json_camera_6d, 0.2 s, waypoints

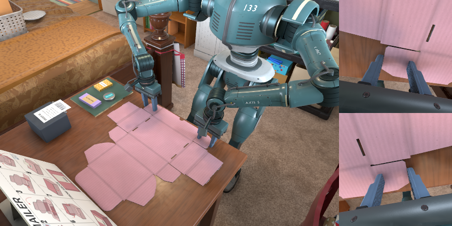R -83 -31 1074, 6 76 64, -75 -39 54, 44. L 137 100 933, -7 68 73, -75 -52 42, 45. Base. Camera 724, 0 -73 -68
{"right": {"position": [-0.083, -0.031, 1.074], "rotation": [-0.663, 0.513, -0.545, -0.746, -0.391, 0.539], "gripper": 0.044}, "left": {"position": [0.137, 0.100, 0.933], "rotation": [-0.659, 0.518, -0.546, -0.749, -0.516, 0.415], "gripper": 0.045}, "base": [0.000, 0.000, 0.000]}

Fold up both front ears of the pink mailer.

{"right": {"position": [-0.079, -0.030, 1.072], "rotation": [-0.663, 0.517, -0.542, -0.745, -0.385, 0.544], "gripper": 0.044}, "left": {"position": [0.132, 0.099, 0.937], "rotation": [-0.663, 0.512, -0.546, -0.745, -0.527, 0.410], "gripper": 0.044}, "base": [0.000, 0.000, 0.000]}
